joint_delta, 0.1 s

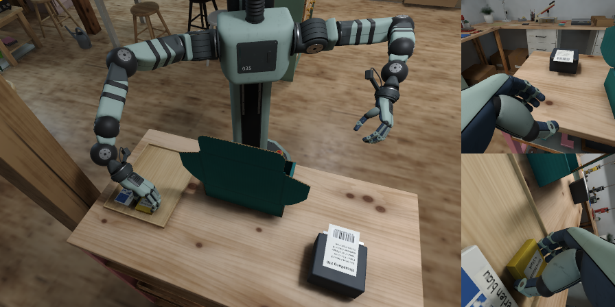R joints 117 51 35 65 21 -46 -124, 591 -393 20, 24 -9 -97, 35 94 0, 50, tips 13 8 105, 17 71 105, 3 71 105, -11 70 102. L joints 153 87 41 122 45 -2 -20, 485 277 144, 18 -69 -70, -97 -26 0, 34, tips 12 -16 105, 18 -62 105, 4 -63 105, -10 -63 102. Torso joints 682. Base. Camera 1031 -116 773, -63 -1 -78, 6 100 -5

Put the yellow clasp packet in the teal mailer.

R549501486521525497508485t501522497i500487499m500492499r500497500 L501502501501502500499499t500500500i500500500m500500500r500500500 B500500500
